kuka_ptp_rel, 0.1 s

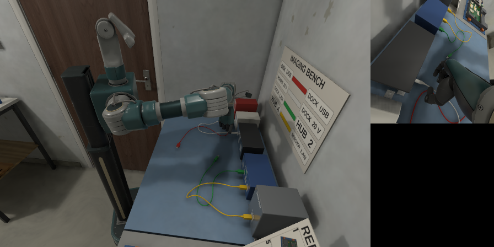R joints 101 11 -112 76 -83 95 -2, 580 -13 894, 21 19 -96, -38 -89 -26, 19, tips 17 23 106, 17 71 107, 6 43 74, -10 41 64, -22 39 58. Torso joints 637. Base. Camera 198 -751 1509, 14 80 -59, 98 -19 -1

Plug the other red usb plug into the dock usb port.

PTP_REL {A1 0.53, A2 -0.27, A3 0.35, A4 2.25, A5 2.28, A6 1.47, A7 8.03}
GRIP(19.2)
